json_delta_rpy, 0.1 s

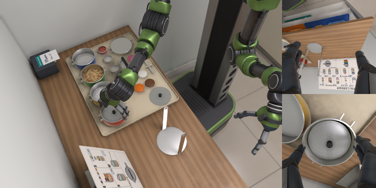R 654 1 66, 0 0 -100, -44 90 0, 118, tips 0 -68 146, 12 67 147, -12 68 147. L 343 477 203, 38 -19 -91, 45 89 0, 126, tips 0 75 145, 12 -74 147, -12 -74 147. Base. Camera 879 571 1139, -30 -44 -85, -79 62 -4

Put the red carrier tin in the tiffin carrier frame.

{"right": {"position": {"x": -0.1, "y": 0.0, "z": 7.1}, "grip": 0.82}}
